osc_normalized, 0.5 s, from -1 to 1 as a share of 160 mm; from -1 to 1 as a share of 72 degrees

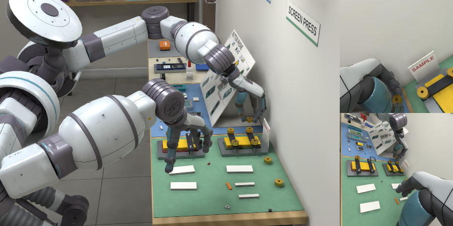R 611 -349 165, -1 0 -100, 66 75 0, 119, tips 21 -14 152, 33 130 154, 9 130 154. L 852 73 67, 0 1 -100, -100 -6 0, 17, tips 22 -38 153, 33 -76 154, 9 -74 155. Camera 593 -1417 838, -2 89 -45, 100 1 -2

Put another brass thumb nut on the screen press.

[0.000, 0.000, 0.000, 0.000, 0.000, 0.000, -1.00, 0.000, 0.000, 0.000, 0.000, 0.000, 0.000, 0.000, 0.000, 0.000, -0.542, -0.321, 0.269, 0.000, 0.001, 0.224, 0.97, 0.000, 0.000, 0.000, 0.000, 0.000, 0.000, 0.000, 0.000, 0.000]
